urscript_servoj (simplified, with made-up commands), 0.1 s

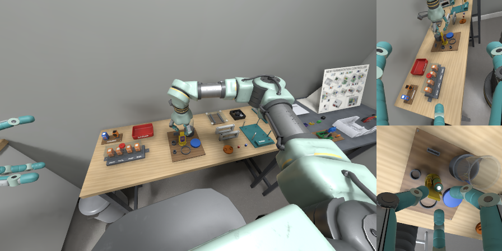R joints 92 31 -95 101 -133 103 -39, 538 -139 121, 19 -6 -98, -21 -98 2, 39, tips 0 -27 147, 23 13 146, -26 15 147. L joints 14 66 21 123 -84 89 -139, 378 277 323, 33 -85 -42, -91 -41 9, 142, tips 0 82 147, 71 -41 147, -71 -41 147. Torso joints 392. Base. Camera 103 -24 580, 68 -23 -70, -31 -95 0
right: servoj([1.6039, 0.5349, -1.6559, 1.7681, -2.3196, 1.8024, -0.6760])
right: rq_move(185)
right: set_thumb([0.000, -0.027, 0.147])
right: set_index([0.023, 0.013, 0.146])
right: set_middle([-0.026, 0.015, 0.147])
left: servoj([0.2399, 1.1562, 0.3650, 2.1475, -1.4592, 1.5580, -2.4238])
left: rq_move(0)
left: set_thumb([0.000, 0.082, 0.147])
left: set_index([0.071, -0.041, 0.147])
left: set_middle([-0.071, -0.041, 0.147])
set_torso([0.392])
set_base([0.000, 0.000, 0.0000])

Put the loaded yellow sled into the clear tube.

right: servoj([1.6605, 0.5238, -1.7193, 1.7120, -2.1756, 1.7336, -1.2229])
right: set_thumb([0.000, -0.027, 0.146])
right: set_index([0.023, 0.014, 0.146])
right: set_middle([-0.025, 0.015, 0.147])
left: servoj([0.2482, 1.1602, 0.3615, 2.1461, -1.4559, 1.5580, -2.4201])
set_torso([0.389])
set_base([0.000, 0.000, -0.0004])
